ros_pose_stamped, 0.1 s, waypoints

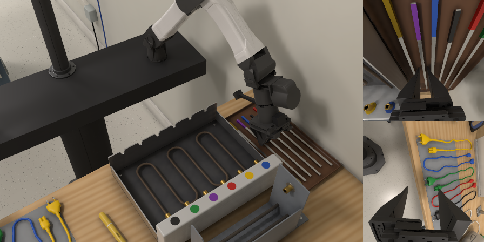R 334 -358 61, 47 29 -83, 88 -24 41, 75. L 516 402 -5, 41 3 -91, -10 100 -1, 18. Camera 1045 -166 926, -58 33 -75, 51 86 -2
right_pose: {position: {x: 0.3343, y: -0.3579, z: 0.0610}, orientation: {x: 0.732, y: 0.616, z: 0.287, w: 0.041}}
right_gripper: {position: 0.0750}
left_pose: {position: {x: 0.5162, y: 0.4023, z: -0.0051}, orientation: {x: -0.048, y: 0.977, z: 0.006, w: 0.208}}
left_gripper: {position: 0.0183}

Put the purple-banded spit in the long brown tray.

left_pose: {position: {x: 0.5114, y: 0.4027, z: 0.0212}, orientation: {x: -0.048, y: 0.977, z: 0.007, w: 0.209}}
left_gripper: {position: 0.0182}
